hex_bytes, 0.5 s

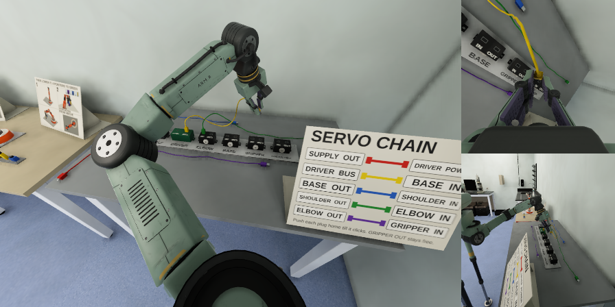R 101 289 547, 32 88 36, 76 -47 45, 15. Base. Camera 501, 0 70 72, 100 0 0

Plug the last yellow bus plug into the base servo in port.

8C15867998B897CA31F11800800800
